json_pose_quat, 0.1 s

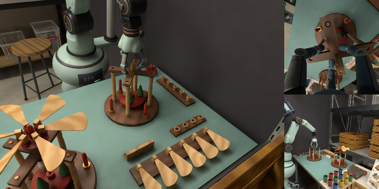R 393 62 1005, -6 0 -100, 100 3 -6, 46, tips 0 -30 146, 27 15 147, -27 15 147. Base. Camera 1016 -296 1432, -65 44 -62, 54 84 4
{"arm": {"position": [0.393, 0.062, 1.005], "rotation": [0.024, -0.695, -0.719, 0.021], "gripper": 0.046, "thumb": [0.000, -0.030, 0.146], "index": [0.027, 0.015, 0.147], "middle": [-0.027, 0.015, 0.147]}, "base": [0.000, 0.000, 0.000]}

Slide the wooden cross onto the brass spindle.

{"arm": {"position": [0.393, 0.062, 0.999], "rotation": [0.024, -0.694, -0.719, 0.021], "gripper": 0.031, "index": [-0.002, 0.011, 0.136], "middle": [0.002, 0.010, 0.136]}}
